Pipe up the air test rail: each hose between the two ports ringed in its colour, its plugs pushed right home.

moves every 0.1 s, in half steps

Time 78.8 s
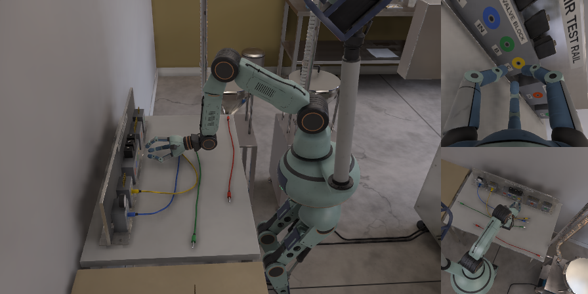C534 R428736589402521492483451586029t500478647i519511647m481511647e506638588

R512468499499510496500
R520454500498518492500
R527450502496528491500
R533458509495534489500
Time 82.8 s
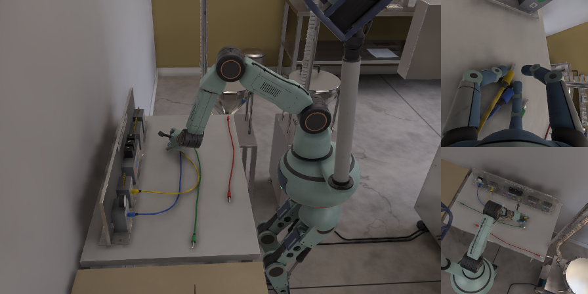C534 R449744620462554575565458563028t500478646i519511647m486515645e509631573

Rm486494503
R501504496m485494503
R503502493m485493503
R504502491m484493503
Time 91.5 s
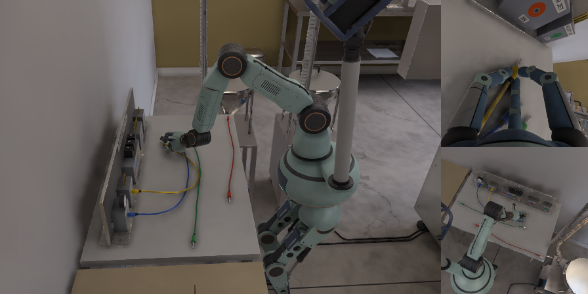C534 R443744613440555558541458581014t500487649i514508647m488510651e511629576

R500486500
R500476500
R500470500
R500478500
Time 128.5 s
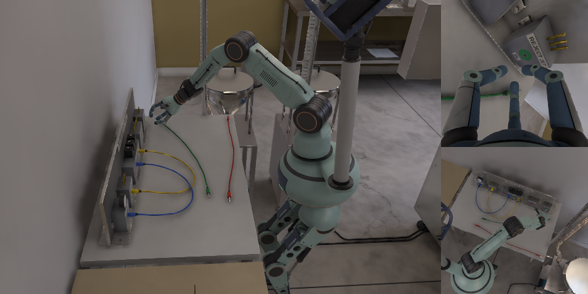C534 R425734654426567507473462588030t500477646i520511647m480511647e520630614

R517506502502538508500
R517506502504538507500
R517504504504538507500
R517504504504538507500
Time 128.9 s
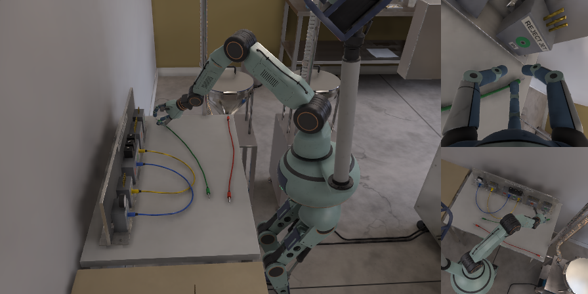C534 R429735654427563526497460591030t500477646i520512647m480511647e519627609

R516504507504538507500
R516506507504538507500
R515504505504538509500
R517504504504538509500
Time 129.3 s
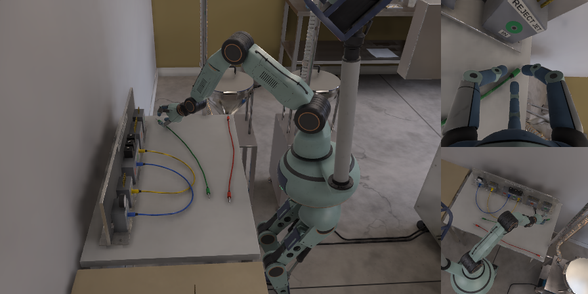C534 R433736656434558549528458587030t500477646i520512647m480511647e517627604

R515504505504536507500
R513506505503528505500
R509504504503520503500
R504502501500512502500
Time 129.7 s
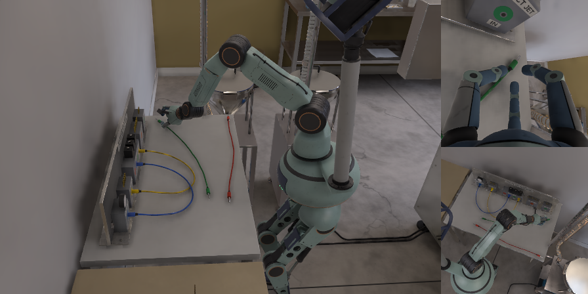C534 R436737657443554561544458579030t500477646i520512647m480511647e514629600

hold
hold
R489502517
R478504531
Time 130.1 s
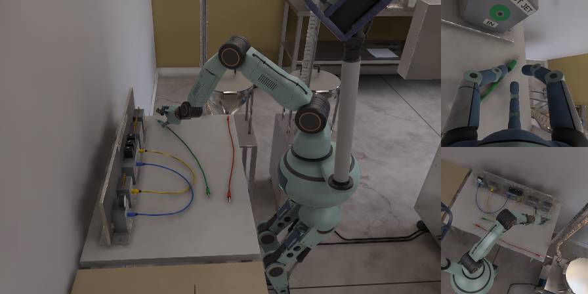C534 R434737660443554562545458579030t500477646i520512647m480511647e514630600

R474508539
R475514536
R483520524
R492524510
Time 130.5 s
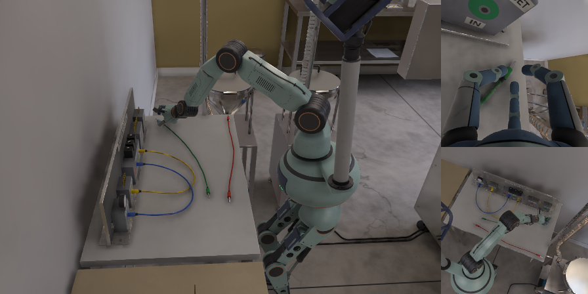C534 R430740666443555562545458579030t500477646i520512647m480511647e512636604

R498524500
R500520500
R500512500
R500506500
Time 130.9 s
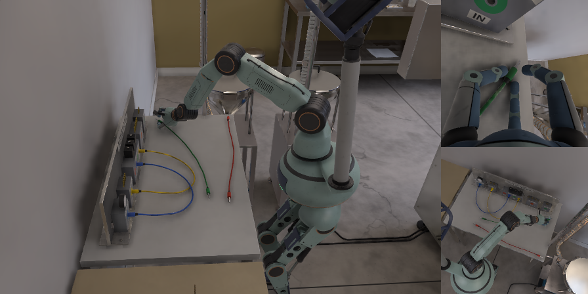C534 R430743666443554562545458579029t500478646i520512647m481512647e510639605

Rt500499501
Rt500498501
Rm499499500
Rt500497501
Rt500508501i493496500m508494500
Rt500512501m508494501
hold
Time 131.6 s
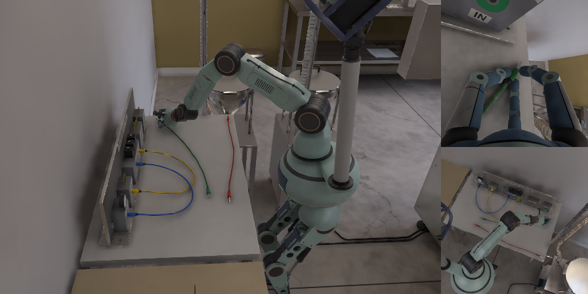C534 R430744666443554562545458579018t500485647i516509647m486509647e510639605

hold
Rt500506500m502495499
hold
Rt500505499
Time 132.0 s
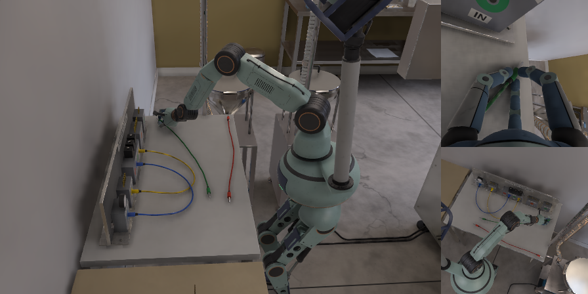C534 R430744666443554562545458579014t500488649i513508647m486510649e510639605

Rm503494498
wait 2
Rm508492496
Rm509491495
hold
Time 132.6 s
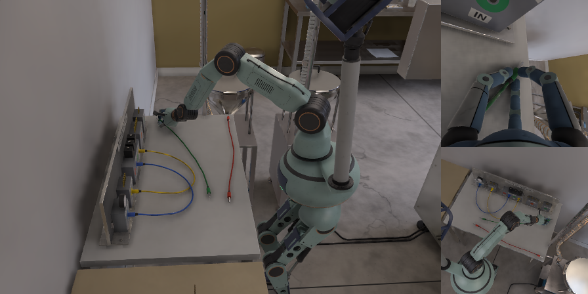C534 R430744666443554562545458579013t500488649i513508647m487510649e510639605

Rm508492496
hold
R500502500m507492496
hold
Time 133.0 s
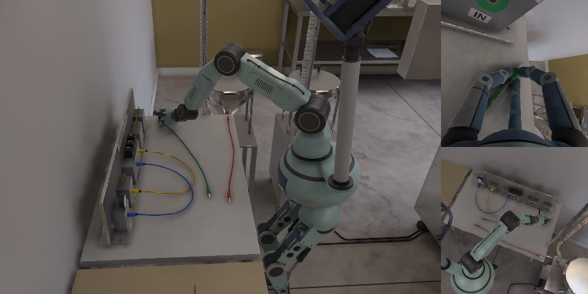C534 R430744666443554562545458579013t500488649i513508647m487510649e510639605

hold
hold
R500494500
R500486500
R500474500
